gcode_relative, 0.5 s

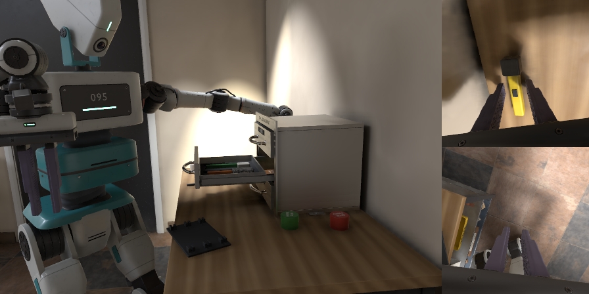R 419 -252 209, 1 0 -100, -51 -86 0, 22. L 274 853 27, 4 27 -96, -63 -74 -24, 39. Base. Camera 1031 -428 417, -68 71 -20, 73 69 -4

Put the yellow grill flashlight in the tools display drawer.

T2 G91 G1 X-0.6 Y-0.9 Z5.8 A0.0 B0.1 C-0.5 S10.3
